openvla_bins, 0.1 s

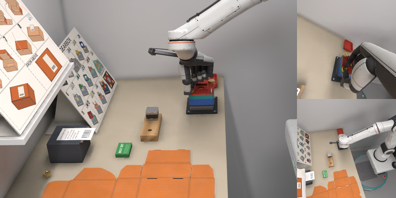R 159 -30 1817, 9 87 48, 37 -48 79, 7, tips 23 45 154, 26 85 156, 9 62 103, -14 58 91, -30 56 82. Base. Camera 1677, -9 -89 -44

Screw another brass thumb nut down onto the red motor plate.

128 128 128 132 168 146 0 128 128 128 128 128 128 128 128 126 128 128 127 128 129 126 128 128 128
